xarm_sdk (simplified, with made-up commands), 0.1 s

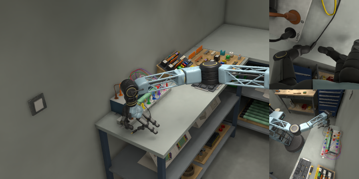R 864 244 22, -5 -3 -100, -96 -29 6, 23, tips 0 -24 158, 30 124 157, 0 22 160, -30 125 157. Base. Camera 131 1331 1099, 47 -71 -52, -86 -51 -7
arm.set_servo_cartesian([864.3, 243.7, 22.0, 176.7, -0.7, -73.3])
arm.set_gripper_position(127)
arm.move_thumb(0.0, -24.3, 157.7)
arm.move_index(30.3, 124.4, 157.2)
arm.move_middle(0.0, 21.8, 160.4)
arm.move_ring(-30.3, 124.7, 157.0)
base.move(0.0, 0.0, 0.0)

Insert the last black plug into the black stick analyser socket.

arm.set_servo_cartesian([864.4, 243.8, 7.8, 176.9, -0.7, -73.3])
arm.set_gripper_position(125)
arm.move_thumb(0.0, -24.4, 157.6)
arm.move_index(30.3, 124.7, 157.0)
arm.move_middle(0.0, 21.9, 160.3)
arm.move_ring(-30.3, 125.0, 157.2)
base.move(0.1, 0.0, 0.0)
